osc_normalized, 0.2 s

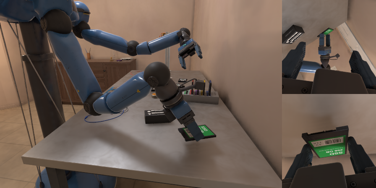R 552 -526 60, 54 1 -84, -3 100 -1, 69. L 685 -164 230, -8 -81 -58, 63 -49 60, 86. Base. Camera 340 -980 349, 9 94 -32, 99 -11 -3

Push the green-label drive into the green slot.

[0.099, 0.244, 0.115, -0.018, -0.126, 0.272, -0.26, 0.000, 0.000, 0.000, 0.000, 0.000, 0.000, -0.83, 0.000, 0.000, 0.000]
